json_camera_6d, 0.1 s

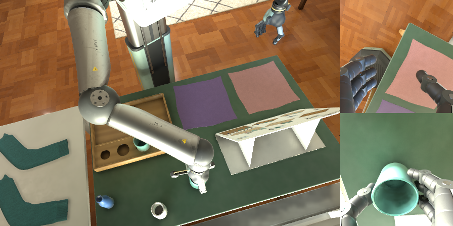R 107 250 848, 9 49 87, -26 -83 49, 59, tips 0 -41 145, 23 27 147, 0 36 147, -23 29 147. L 477 -371 1058, 10 50 86, 57 68 -46, 68, tips 0 44 145, 23 -42 146, 0 -42 146, -23 -42 146. Base. Camera 933, -9 -49 -87
{"right": {"position": [0.107, 0.250, 0.848], "rotation": [-0.962, 0.267, -0.056, -0.259, -0.829, 0.495], "gripper": 0.059, "thumb": [0.000, -0.041, 0.145], "index": [0.023, 0.027, 0.147], "middle": [0.000, 0.036, 0.147], "ring": [-0.023, 0.029, 0.147]}, "left": {"position": [0.477, -0.371, 1.058], "rotation": [0.814, -0.538, 0.217, 0.572, 0.681, -0.458], "gripper": 0.068, "thumb": [0.000, 0.044, 0.145], "index": [0.023, -0.042, 0.146], "middle": [0.000, -0.042, 0.146], "ring": [-0.023, -0.042, 0.146]}, "base": [0.000, 0.000, 0.000]}

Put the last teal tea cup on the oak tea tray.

{"right": {"position": [0.096, 0.225, 0.828], "rotation": [-0.962, 0.267, -0.056, -0.259, -0.830, 0.494], "gripper": 0.044, "thumb": [0.000, -0.023, 0.142], "index": [0.023, 0.017, 0.145], "middle": [0.000, 0.027, 0.145], "ring": [-0.023, 0.018, 0.145]}, "left": {"position": [0.476, -0.371, 1.058], "rotation": [0.814, -0.539, 0.216, 0.572, 0.680, -0.459], "gripper": 0.068, "thumb": [0.000, 0.044, 0.145], "index": [0.023, -0.042, 0.147], "middle": [0.000, -0.042, 0.147], "ring": [-0.023, -0.042, 0.147]}, "base": [0.000, 0.000, 0.000]}
